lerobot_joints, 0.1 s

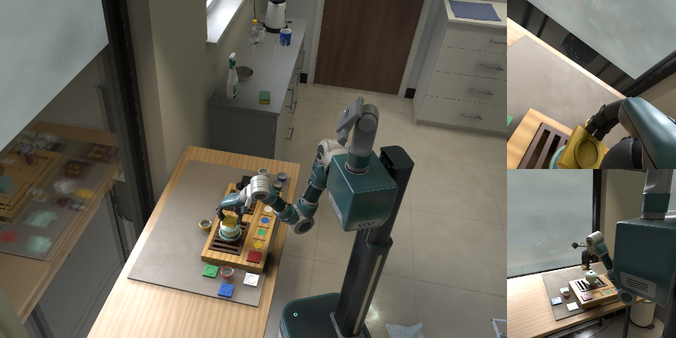R joints 13 -1 -12 133 -27 -115 27, 448 -157 188, 1 -1 -100, 83 -55 1, 46, tips 15 16 124, 23 77 125, 6 77 125, -10 43 56, -22 42 51. Torso joints 714. Base. Camera 703 1066 1538, -20 -73 -66, -97 23 4
{"j1.pos": 13.5, "j2.pos": -0.7, "j3.pos": -11.5, "j4.pos": 132.7, "j5.pos": -26.5, "j6.pos": -115.0, "j7.pos": 27.3, "grip.pos": 48, "thumb_x.pos": 15.4, "thumb_y.pos": 15.9, "thumb_z.pos": 124.4, "index_x.pos": 23.1, "index_y.pos": 77.4, "index_z.pos": 125.1, "middle_x.pos": 6.1, "middle_y.pos": 77.3, "middle_z.pos": 125.4, "ring_x.pos": -9.8, "ring_y.pos": 42.8, "ring_z.pos": 55.9, "little_x.pos": -21.8, "little_y.pos": 41.6, "little_z.pos": 50.7, "t1.pos": 714.4, "forward.pos": 0.0, "left.pos": 0.0, "turn_left.pos": 0.0}

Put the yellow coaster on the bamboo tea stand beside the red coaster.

{"j1.pos": 3.4, "j2.pos": 1.1, "j3.pos": -20.6, "j4.pos": 138.3, "j5.pos": -28.9, "j6.pos": -112.8, "j7.pos": 32.6, "grip.pos": 33, "thumb_x.pos": 17.4, "thumb_y.pos": 40.9, "thumb_z.pos": 119.4, "index_x.pos": 22.1, "index_y.pos": 65.3, "index_z.pos": 123.1, "middle_x.pos": 5.8, "middle_y.pos": 65.3, "middle_z.pos": 122.4, "ring_x.pos": -9.9, "ring_y.pos": 43.0, "ring_z.pos": 55.9, "little_x.pos": -21.0, "little_y.pos": 40.8, "little_z.pos": 51.2, "t1.pos": 713.8, "forward.pos": -0.2, "left.pos": -0.1, "turn_left.pos": 0.0}
